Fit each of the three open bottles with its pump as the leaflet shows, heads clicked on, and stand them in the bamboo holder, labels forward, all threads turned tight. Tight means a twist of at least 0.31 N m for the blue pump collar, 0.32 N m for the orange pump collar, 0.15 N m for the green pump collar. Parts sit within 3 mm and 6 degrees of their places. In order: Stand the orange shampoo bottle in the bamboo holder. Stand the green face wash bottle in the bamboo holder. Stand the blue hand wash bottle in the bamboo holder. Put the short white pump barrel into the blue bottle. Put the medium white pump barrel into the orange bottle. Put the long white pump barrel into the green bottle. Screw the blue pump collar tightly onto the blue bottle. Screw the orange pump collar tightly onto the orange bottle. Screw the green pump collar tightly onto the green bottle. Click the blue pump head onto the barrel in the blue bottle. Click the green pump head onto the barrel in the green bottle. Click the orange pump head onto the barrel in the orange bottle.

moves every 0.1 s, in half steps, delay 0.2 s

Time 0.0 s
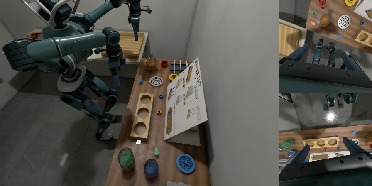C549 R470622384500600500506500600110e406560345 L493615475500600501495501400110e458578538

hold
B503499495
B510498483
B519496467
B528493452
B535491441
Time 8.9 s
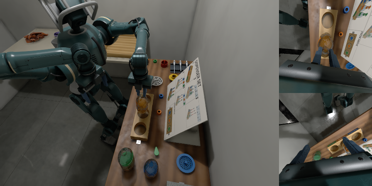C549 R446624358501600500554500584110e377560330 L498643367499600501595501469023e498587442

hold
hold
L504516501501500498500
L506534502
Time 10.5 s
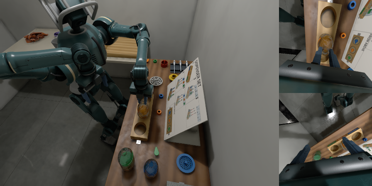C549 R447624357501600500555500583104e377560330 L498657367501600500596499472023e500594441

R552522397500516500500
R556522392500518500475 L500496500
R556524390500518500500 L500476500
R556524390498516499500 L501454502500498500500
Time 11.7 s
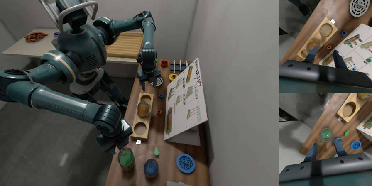C549 R476637298500600500579500561052e406570322 L510645385501600501592499540052e508583460

L562500598499400502500
L562500598500402500500
L559500595502406501500
L552500585502414501500
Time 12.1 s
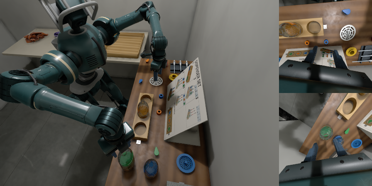C549 R477637296500600500580500560052e407571322 L524645408500600501538499592052e512579481

L538498562500436500500
L524498537501462498500e494490525
L512500516502482499500
hold
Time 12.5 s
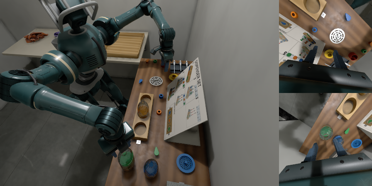C549 R477637296500600500580500560052e407571322 L535645426499600500477499597052e512578496

hold
hold
hold
R501518504
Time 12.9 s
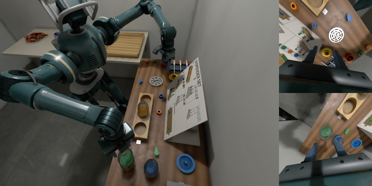C549 R477637296500600500580500560052e407571322 L536645428500600501469499595052e512577497

R502534507
R501542504
R499542502
R500538500
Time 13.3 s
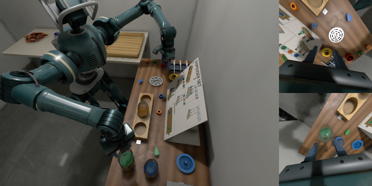C549 R477642297500600500580500560052e408571322 L536645428500600502469499595052e512577497

R500530500
R500518500
hold
hold
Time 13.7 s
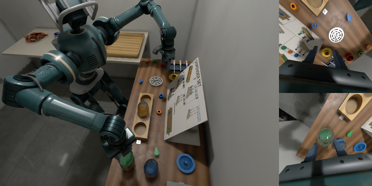C549 R477650297500600499580500560052e409574320 L536645428500600502469499595052e512577497

R500498500502500501469
hold
hold
hold
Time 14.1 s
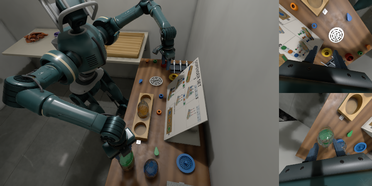C549 R477650297500600500580500560038e409574320 L536645428500600502469499595052e512577497

hold
hold
hold
R500500500500500500497
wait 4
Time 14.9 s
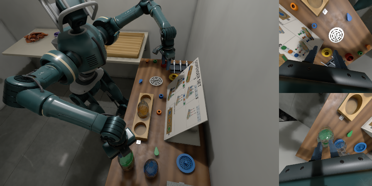C549 R477650297500600500580500560023e409574320 L536645428500600502469499595052e512577497

R500480500500504500500
R501460502500512500500
R505454510499532498500
R505462518498552499500
R509470526500562500500e502486509
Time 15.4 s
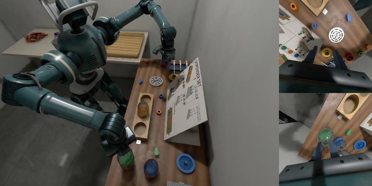C549 R477643298500600500587500550023e408572322 L536645428500600502469498595052e512577497

R512474529500566500500e500492506
R512478531500566500500e501494504
R512480535500564500500e500498500
R512484537500564500500e502498501
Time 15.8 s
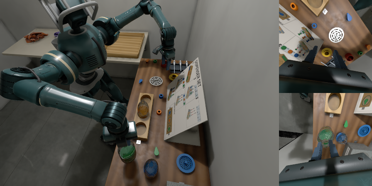C549 R479639303500600500600500509023e409569323 L536645428500600502469498595052e512577497

R512486535501566498500e503496503
R514484536501566498500e505498504
R514484538500566500500e506502500
R514488538502566501500e510498503
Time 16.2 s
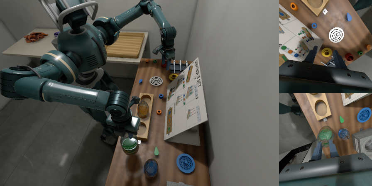C549 R482635311500600500592500461023e409569324 L536645428500600502469498595052e512577497

R514490538502566501500e510500503
R514490538500566500500e511498505
R512490537500564500500e509498505
R514490538500564500500e511496505
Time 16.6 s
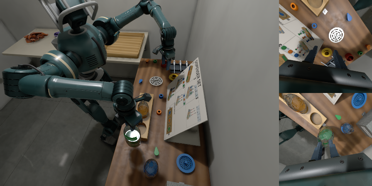C549 R486633320500600500557500418023e412568325 L536645428500600502469498595052e512577497

R514492538500566500500e513500504
R514494538500566500500e513498506
R512496537500566500500e513502504
R514496538500566500500e515500507
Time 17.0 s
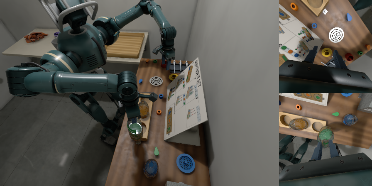C549 R488632327500600500517500401023e414568325 L536645428500600502469499595052e512577497

R514500536500566500500e517502505
R514504536500566500500e517498507
R511508533500564500500e515500505
R508512523500554500500e511508499
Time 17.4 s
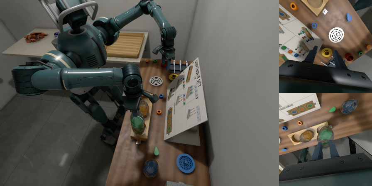C549 R492632335500600500467500406023e417568327 L536645428500600502469499595052e512577497

R504512514500540500500e507508498
R501506504500522500500e502502501
R499500502
hold
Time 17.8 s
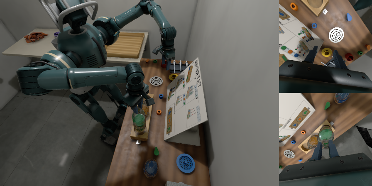C549 R493635340500600500436500424023e420569327 L536645428500600502469498595052e512577497

R500498500
hold
hold
R498516501501498498500
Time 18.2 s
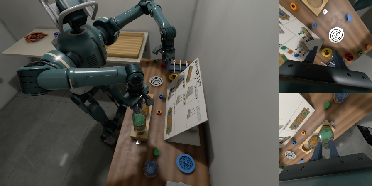C549 R493635340500600500435500424023e420569327 L536645428500600502469498595052e512577497

R498534501501496498500
R498546501
R499546502
R499540502
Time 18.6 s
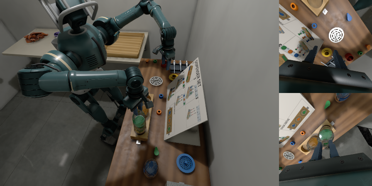C549 R493640340501600500436501423023e420570326 L536645428500600502469499595052e512577497

R500530500
R500514500
hold
hold
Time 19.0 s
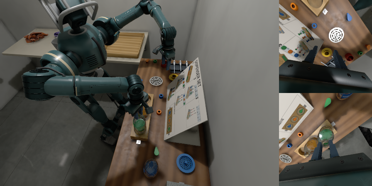C549 R493648340501600500436501423023e421573325 L536645428500600502469499595052e512577497

R498502499502500501529
hold
hold
hold
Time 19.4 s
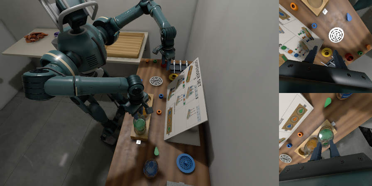C549 R493648340501600500436501423031e421573325 L536645428500600502469499595052e512577497

hold
hold
R500488500
R500466500
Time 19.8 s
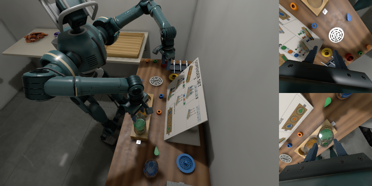C549 R493648340501600501436501423052e421573325 L536645428500600502469499595052e512577497

R495448496
R484440491e471486498
R461440476e452490487
R435444459e427492480
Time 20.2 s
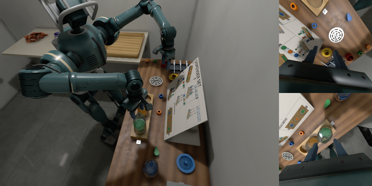C549 R492640339501600500436501423052e420571326 L536645428500600502469499595052e512577497

R420450453499500502500e415500478
R418458452e417508479
R433466459e432512484
R454476472 L500500500
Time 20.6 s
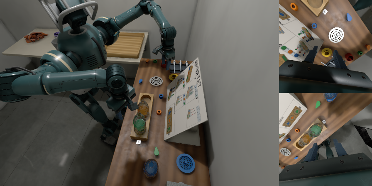C549 R477628331501600501436501423052e405570322 L536645428500600502469499595052e512577497

R476488484
R492496493
hold
R500500500
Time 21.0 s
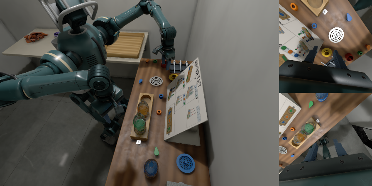C549 R469624326501600501436501423052e394572320 L536645428500600502469499595052e512577497

hold
B501499501
B504494505
B508488511
B513482516
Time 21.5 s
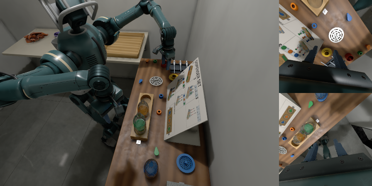C549 R469624325500600500436500423052e394572319 L536645428500600501469499595052e512577497

B518478520
B521473524
B523470527
B525468529
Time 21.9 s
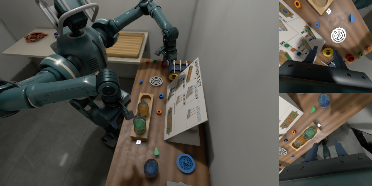C549 R477624318500600500440500420052e401572310 L539645424500600501464499593052e511577493

B526467531
B526466531
B526467530
B524470527
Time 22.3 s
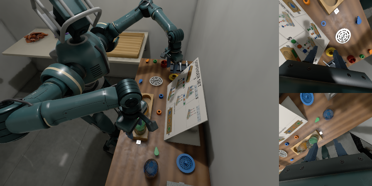C549 R493624308500600501448500415052e418572293 L545645419500600501456499590052e510577485

B521473525
B518477521
B514482517
B510487512
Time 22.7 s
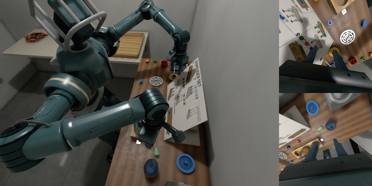C549 R508624299500600501455500411052e435572278 L550645414500600502448498586052e511577477

B505493506
hold
hold
hold
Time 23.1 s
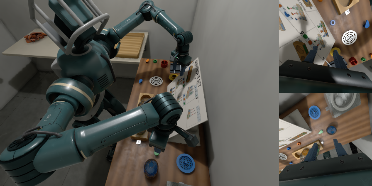C549 R514624296500600501458501409052e443572271 L553645413499600502446498584052e511577473

hold
hold
R493524489495474488500
R485552479492446472500
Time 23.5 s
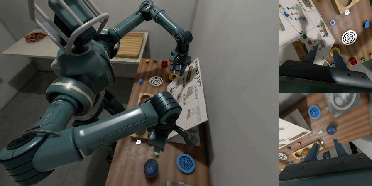C549 R513624296500600501458501409052e443572272 L552645413500600502446498584052e511577473

R479570473495428463500
R475578472498416458500
R474580475505414457500
R475574480510420461500
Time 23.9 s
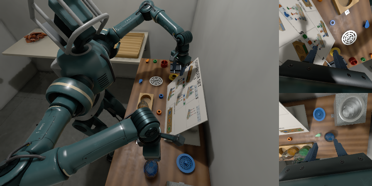C549 R510636292521598501500501400052e432583264 L552645413500600501446499584052e511577473

R479558485511436470500
R484540491508456480500
R491520495505476489500
R496508499
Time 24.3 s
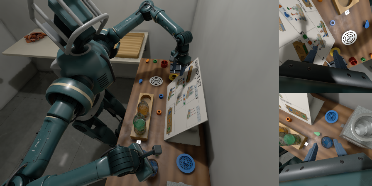C549 R505650288540588525552500415052e412614260 L552645413500600501446499584052e511577473

hold
hold
hold
hold
hold
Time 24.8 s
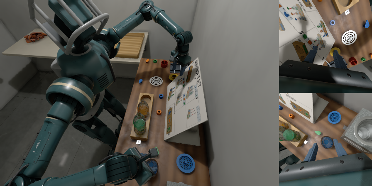C549 R504652288541587529558500418052e409620261 L552645413500600501446499584052e511577473

Re504512501
Re508522502
Re507532504
R501500498e511536505
Re515538507
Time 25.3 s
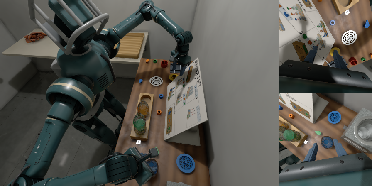C549 R504652288541587529558500418052e409622261 L552645413500600502446499584052e511577473

Re516546509
Re521550513
Re521548515
hold
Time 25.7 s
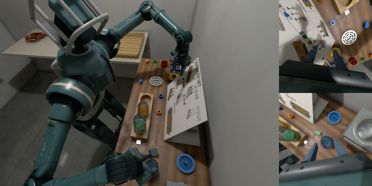C549 R504652288541587529558500418052e412631263 L552645413500600502446499584052e511577473

hold
hold
R500500500500496500500
R502506501500478500500
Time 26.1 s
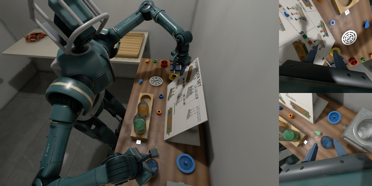C549 R504652288541587529558500418052e415637265 L552645413500600501446499584052e511576473

R502512501500460500500e519486493
R503516503500450500500e523488492
R501522504500448500500e531490495
R501528504500456500500e525502499
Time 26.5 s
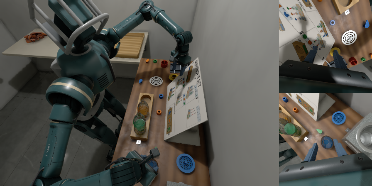C549 R505654288533587537574500432052e416636264 L552645413500600502446498584052e511576473

R501536504500466500500
R500538506500482500500
R501536504498494499468
R501522502
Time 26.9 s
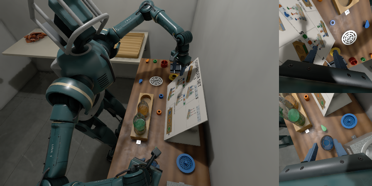C549 R505661289521587546591501458052e422636264 L553645413500600501446499584052e511577473

R502506501
R500500500
hold
hold
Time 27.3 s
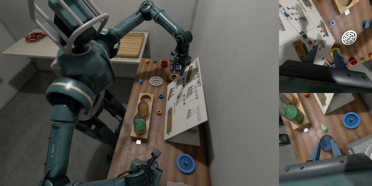C549 R505665290520587545591500459029e422638264 L552645413500600501446499584052e511577473

hold
hold
R498472501
R493440504
R486412511500498500500
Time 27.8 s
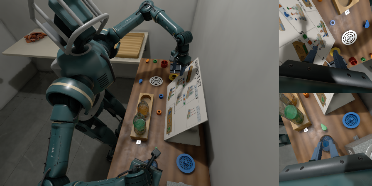C549 R505664290520587545591501459023e421638264 L552645413500600502446499584052e511577473

R477398520
R474394532500496500500e500448485
R473398542e506446487
R476406553502496501500e521460492
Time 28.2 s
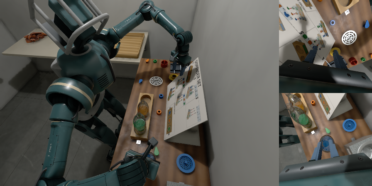C549 R501644293519587545591501460023e423631262 L553645413500600502446498584052e511577473

R477414562502496501500e537476496
R480422571501496498500e556494502
R481426582501496498500e567486506
R485434590502496499500e569470508
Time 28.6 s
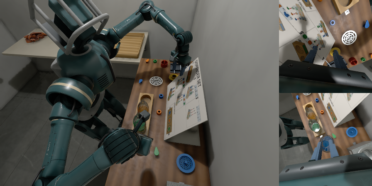C549 R495622307518587546593500463023e431622260 L552645413500600502446498584052e511577473

R488442597502496499500e568458510
R490454603502496501500e582464519
R493462606502496501500e592470528
R496472610501496498500e597474538
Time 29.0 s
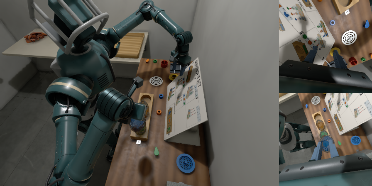C549 R492611326517587546594501465023e442616262 L552645413500600502446498584052e511576473

R497484612501496498500
R499496613502496499500
R504506612502496501500
R509520609502496501500
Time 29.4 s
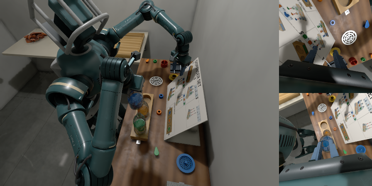C549 R491606350515587546595500468023e464610270 L552645413500600502446498584052e511576473

R512534606
R515550596502496499500
R520564587
R524578574502496501500
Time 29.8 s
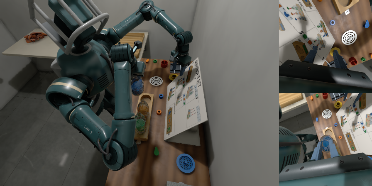C549 R493612374514587547596500471023e481606284 L553645413500600502446498584052e511576473

R525588562
R528596546500496500500
R529598530
R521574515502498501500
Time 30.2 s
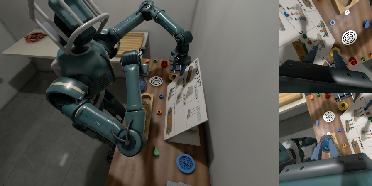C549 R498630390513587547596500473023e490614295 L553645413500600502446498584052e511576473

R513544504
R511528499
R509526498501498498500
R507526498
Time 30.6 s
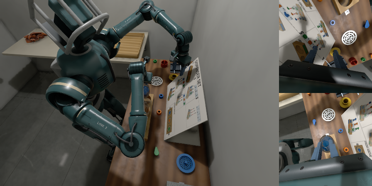C549 R502644393512587548597501475023e489624297 L552645413500600502446499584052e511576473

R506524500
R504514499
hold
R500500500
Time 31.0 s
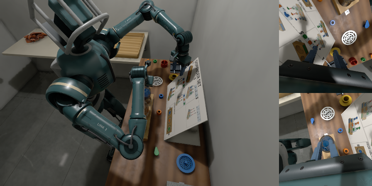C549 R503650393512587548597500476023e488627296 L552645413500600501446499584052e511576473

hold
hold
hold
R499516498500498500500
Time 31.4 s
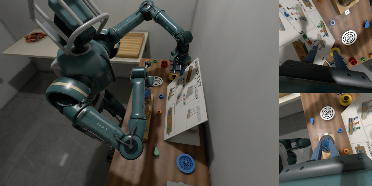C549 R503650393512587548597500476023e488628296 L552645413500600501446499584052e511576473

R497534497499496498500
R497544497501496498500
R498548499
R498542499
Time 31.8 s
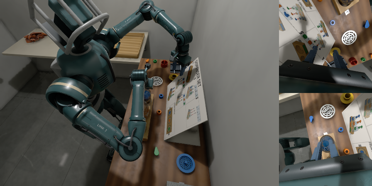C549 R503655392512587548597499478023e486630295 L552645413500600501446499584052e511576473

R500530500
R500516500
hold
hold
